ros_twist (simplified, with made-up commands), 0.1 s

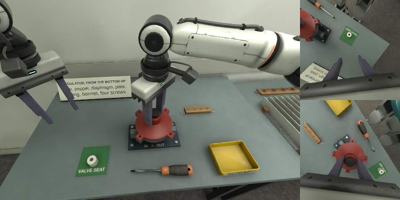R 422 -14 132, 0 0 -100, -76 65 0, 47. L 403 267 177, 0 0 -100, -70 71 0, 64. Base. Head 0 46. Camera 151 0 489, 70 0 -72, 0 -100 0

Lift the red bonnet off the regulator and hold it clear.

right_twist: {linear: {x: 0.000, y: -0.001, z: 0.130}, angular: {x: 0.00, y: 0.00, z: 0.00}}
right_gripper: {position: 0.037}
left_twist: {linear: {x: 0.000, y: 0.000, z: 0.000}, angular: {x: 0.00, y: 0.00, z: 0.00}}
left_gripper: {position: 0.064}
cmd_vel: {linear: {x: 0.000, y: 0.000}, angular: {z: 0.00}}
head: {pan: 0.00, tilt: 0.00}
